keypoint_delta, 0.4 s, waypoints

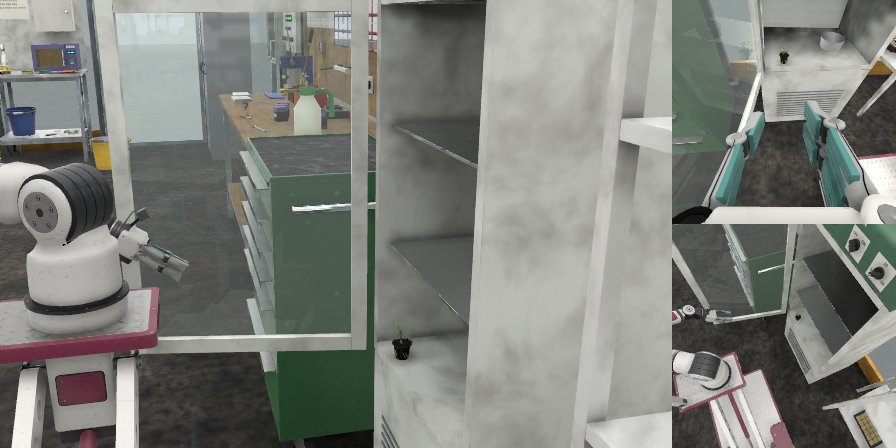R -370 552 1490, 85 52 6, 11 -5 -99, 45. Camera 814, 0 29 96, 100 1 0

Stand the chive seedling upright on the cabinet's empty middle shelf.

R596539506507496496501495487
